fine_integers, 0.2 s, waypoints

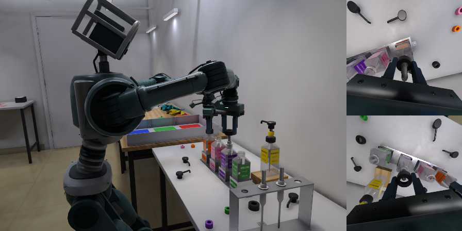R 523 -56 221, 0 0 -100, -54 84 0, 37. L 521 155 171, 1 0 -100, 52 85 0, 37. Base. Camera 20 -1010 524, 25 94 -21, 96 -27 -4
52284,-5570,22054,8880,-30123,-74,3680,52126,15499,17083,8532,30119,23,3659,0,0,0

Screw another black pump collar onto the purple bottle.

52280,-5557,22056,8882,-30122,-70,29,52128,15489,17083,8543,30155,146,4759,4,2,0
